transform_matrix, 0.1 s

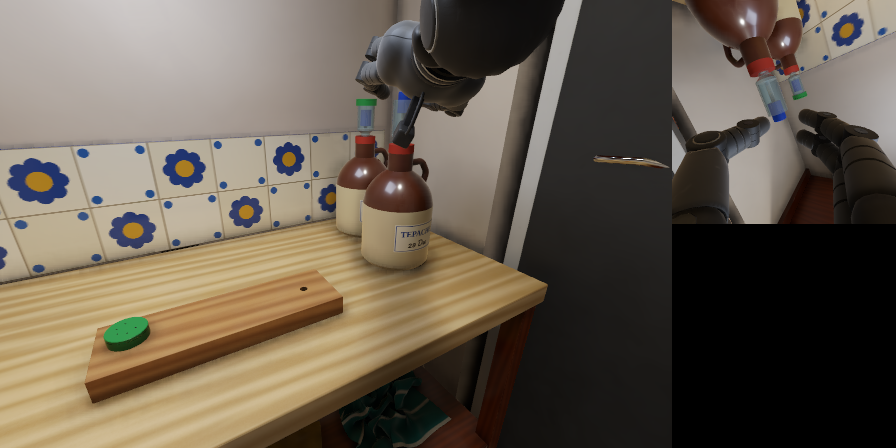R 623 128 298, 93 35 -13, -28 87 40, 36, tips 0 -30 177, 15 28 179, -15 28 178. Base. Head 23 21. Camera 139 34 278, 86 36 -36, 39 -92 0
matrix: -0.253 -0.277 0.927 0.623 0.334 0.874 0.353 0.128 -0.908 0.399 -0.129 0.298; gripper: 0.036; thumb: 0.000 -0.030 0.177; index: 0.015 0.028 0.179; middle: -0.015 0.028 0.178
base: 0.000 0.000 0.000
head: 0.399 0.370

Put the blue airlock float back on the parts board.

matrix: -0.155 -0.300 0.941 0.629 0.325 0.884 0.335 0.123 -0.933 0.358 -0.040 0.302; thumb: 0.000 -0.031 0.177; index: 0.015 0.029 0.178
head: 0.398 0.372
